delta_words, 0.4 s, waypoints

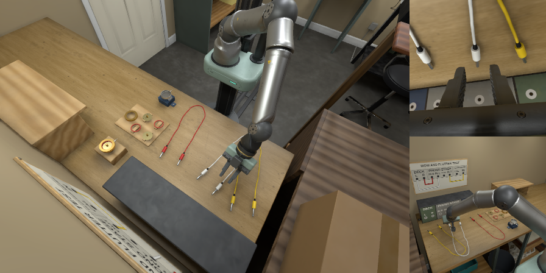R 127 677 227, -38 82 -43, 75 0 -66, 30. Base. Camera 742, 6 86 51, 100 -6 0

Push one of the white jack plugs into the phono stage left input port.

R left 15 down 48 near 14 cw 1
